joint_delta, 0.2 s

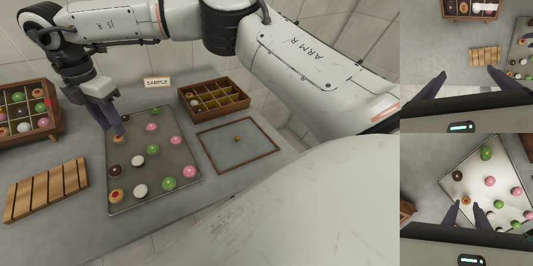R joints 105 3 -105 61 -70 85 110, 539 -6 63, 0 -1 -100, -82 -57 0, 42. L joints 129 45 -113 85 -64 98 -144, 484 289 202, 0 0 -100, 0 -100 0, 128. Torso joints 284. Head -33 49. Camera 135 -43 410, 55 -36 -76, -55 -84 0

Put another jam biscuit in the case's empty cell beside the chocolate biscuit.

R496501498502498496500500
